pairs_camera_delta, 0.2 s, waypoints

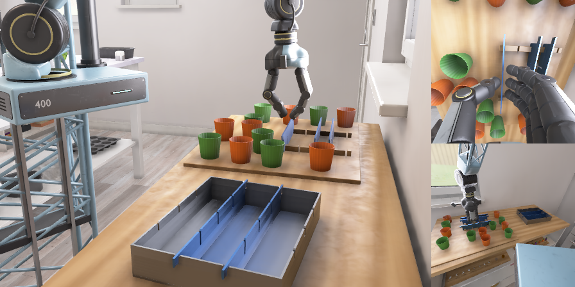R 200 -94 1198, 9 96 27, 95 -1 -31, 8, tips 0 -17 176, 30 15 178, 0 15 178, -30 15 178. Camera 356, 0 -96 -29

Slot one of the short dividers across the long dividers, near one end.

position x=+1 y=+22 z=+6 grip=-1 thumb thumb_x=+0 thumb_y=+0 thumb_z=+0 index index_x=+0 index_y=-1 index_z=+0 middle middle_x=+0 middle_y=+0 middle_z=+0 ring ring_x=+0 ring_y=+0 ring_z=+0
